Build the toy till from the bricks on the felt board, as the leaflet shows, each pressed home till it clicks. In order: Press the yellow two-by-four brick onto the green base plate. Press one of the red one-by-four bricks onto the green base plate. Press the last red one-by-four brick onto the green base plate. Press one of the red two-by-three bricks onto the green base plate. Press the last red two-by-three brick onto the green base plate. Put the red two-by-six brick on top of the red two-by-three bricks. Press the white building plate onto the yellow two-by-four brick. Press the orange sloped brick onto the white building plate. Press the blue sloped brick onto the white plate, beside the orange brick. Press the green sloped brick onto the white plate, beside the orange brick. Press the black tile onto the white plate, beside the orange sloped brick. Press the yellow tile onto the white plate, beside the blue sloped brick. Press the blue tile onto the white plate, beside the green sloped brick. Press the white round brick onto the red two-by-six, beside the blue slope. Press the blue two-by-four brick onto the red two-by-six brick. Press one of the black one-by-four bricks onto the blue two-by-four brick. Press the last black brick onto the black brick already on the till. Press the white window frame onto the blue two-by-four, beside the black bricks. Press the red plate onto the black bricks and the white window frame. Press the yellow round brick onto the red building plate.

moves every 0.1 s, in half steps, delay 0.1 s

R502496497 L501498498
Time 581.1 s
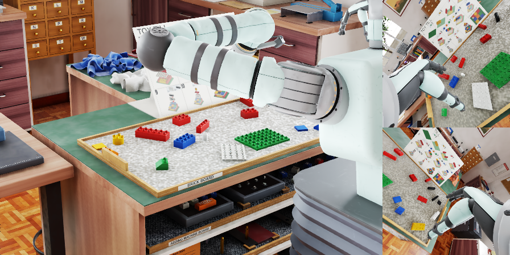C522 R621609702500600500442500581080t513490603i518589604m503590605e704559656 L530629648500600500558500419081t513510603i518411604m503410605e485589583

Lm500501500
Li498500500m500516499
R499498497 L499496497i496500500m500537488
Li496500500m501547468
Li497500500m502536463
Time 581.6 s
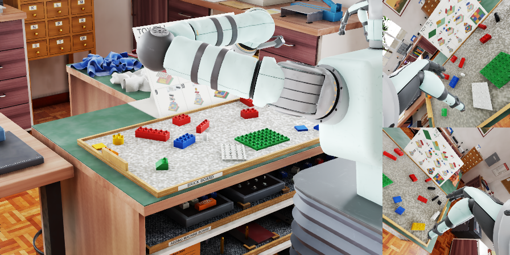C522 R621609702500600500442500581080t513490603i518589604m503590605e704559656 L530629648500600500558500419073t513510603i515411604m503438599e485589583

Lm501516473
Lm501504488
Lm500501494
Lm500500496
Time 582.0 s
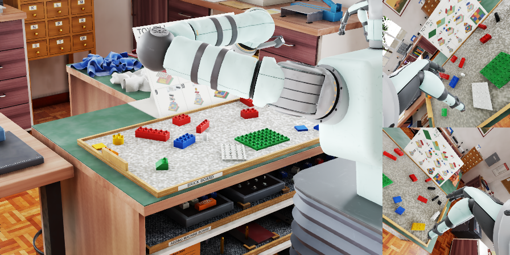C522 R621609702500600500442500581080t513490603i518589604m503590605e704559656 L530629648500600500558500419061t513510603i513411604m505463566e485589583

Rm500499500
Ri498500500m500484499
Ri496500500m500463488
Ri496500500m501453468
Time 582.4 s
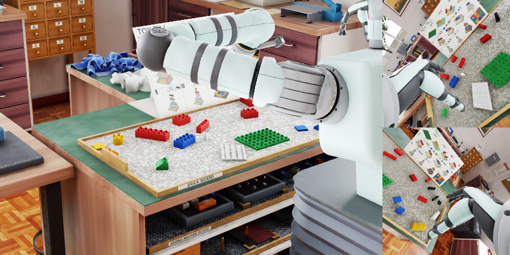C522 R621609702500600500442500581080t513490603i517589604m503580605e704559656 L530629648500600500558500419061t513511603i513411604m505463563e485589583

Ri497500500m502464463
Rm501484473
Rm501496488
Rm500499494
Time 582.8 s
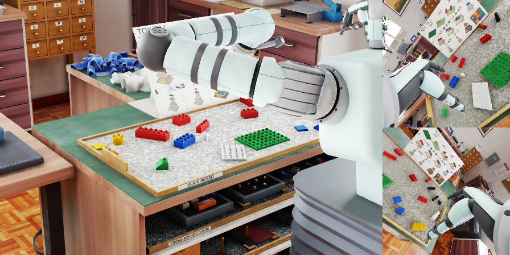C522 R621609702500600500442500581060t513489603i513589604m505537567e704559656 L530629648500600500558500419061t513511603i513411604m505463563e485589583

Rm500500496
R503508499500498500500t500506501i500495501m500500497 L496506510500508500500t500498501i500501501
R505524503500494500500t500509500i500490498 L490518527500520500500t500492502i500508502m500500499
R507546507500488500500t500512495i500487493 L480534549500536500500t500498501i500502501
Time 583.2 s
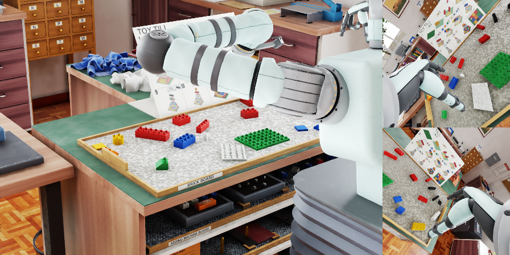C522 R621611702500600500440500580055t513493604i513585605m505537563e704560657 L530630650500600500555500416060t513510603i513412604m505463563e484590583

R508564510500484500500t500513488i500487486 L473550568500548500500t500494501i500505501
R510572511502482501500t500511487i500491489 L466560578503556499500t500485503i500512502m500500498
R510572511502480501500t500506499i500495499m500500499 L466562582503560499500t500496501i500502500m501500500
R510572511501480498500t500500498i500500498m501500500 L465562584503560502500t500492502i500505501m500500498
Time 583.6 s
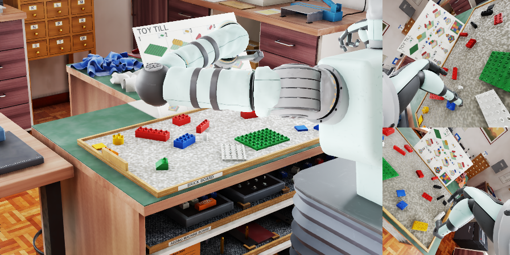C522 R623625705500600500431500572032t513508593i513569592m505537562e706564660 L523642666501600499520499402042t513499606i513426608m505463561e484609584

R512572512501480498500t500502498i500499499m500499500 L465560584504560500500t500492500i500505500m500500497
R513572513500480500500t500508497i501492496m500500498 L468562579503558499500t500494500i500504500
R512572512500480500500t500499499i500500499m499500500 L472562572503552499500t500498500i499500500m500500497
R512572512500480500500t500500498i500499499 L478560559504542500500t500514497i500485497m500500504
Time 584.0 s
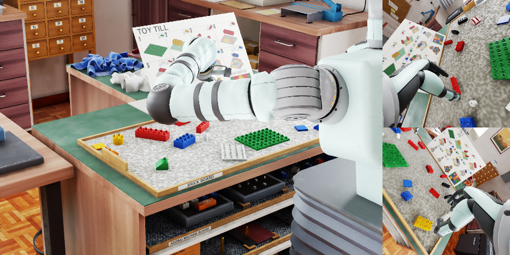C522 R625642708500600500420500560025t513513593i514565591m505536561e706569665 L516656684500600499476499403032t513492607i513431608m505463558e489622591

R512572512500482500500t499497498i499504500m500500501 L484558542503530502500t500514498
R510570511502482501500 L492548521502516501500i500490498m500500504
R508570510503484499500t500499499 L497532505502506501500
R506570506501488498500 L499514497
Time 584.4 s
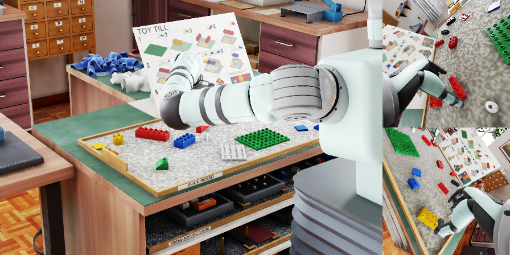C522 R627659711500600500412500548029t513510591i513568591m505537562e706578672 L513669692500600500458500409052t513505605i513418606m505463562e496629599

R505568503500490500500
R503548502 L501498498
R501520498
R499500497
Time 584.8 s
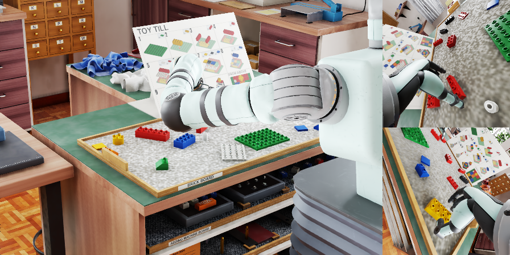C522 R628673713500600500410500543030t513510591i513568591m505537562e706589678 L513670693500600500457500410054t513506605i513416605m505463562e497631599

hold
hold
hold
hold
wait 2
